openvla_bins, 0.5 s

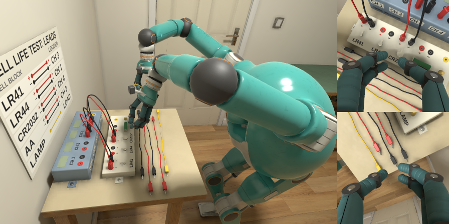R -103 -97 869, -6 90 44, -96 -17 21, 18, tips 0 -18 145, 12 17 147, -12 17 147. L -129 39 683, -47 85 21, -55 -48 69, 17, tips 0 18 145, 12 -17 146, -12 -17 147. Base. Camera 526, 8 -83 -55

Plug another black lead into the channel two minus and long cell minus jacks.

128 128 128 128 128 128 36 128 128 128 128 128 128 128 128 128 157 143 105 90 215 105 35 128 128 128 128 128 128 128 128 128 128 128 128
